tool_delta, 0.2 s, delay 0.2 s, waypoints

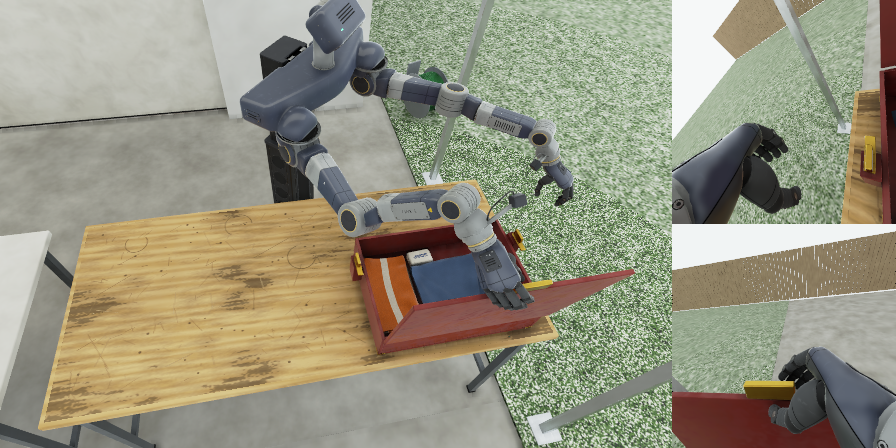R 422 758 411, 70 72 -5, -2 -4 -100, 37, tips 15 21 124, 21 73 125, 4 73 125, -12 74 122, -27 76 109. L 736 998 882, 1 100 -1, -82 1 57, 52, tips 15 -14 124, 21 -80 125, 4 -81 126, -12 -80 122, -28 -83 109. Base. Camera 1262, 2 80 60, 100 -3 0

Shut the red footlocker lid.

R500500500501500501490t500505500i500495500m500495500r500495500l499495500 L500500500499499499499t500500500i500500500m500500500r500500500l500500500 B500500500
